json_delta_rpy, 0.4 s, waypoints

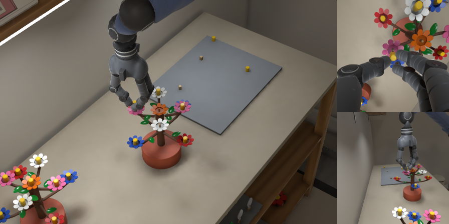R 858 105 255, -3 0 -100, -100 -5 3, 4, tips 0 -15 177, 15 14 179, -15 9 177. Base. Camera 306 1153 1390, 27 -65 -71, -93 -36 -3

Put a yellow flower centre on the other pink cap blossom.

{"arm": {"position": {"x": -0.7, "y": -4.5, "z": -15.3}, "rotation": {"roll": 0.0, "pitch": 0.1, "yaw": 0.0}, "grip": 0.00, "thumb": {"thumb_x": 0.0, "thumb_y": 3.6, "thumb_z": -1.0}, "index": {"index_x": 0.0, "index_y": -4.6, "index_z": -1.6}, "middle": {"middle_x": 0.0, "middle_y": 0.1, "middle_z": 0.0}}}
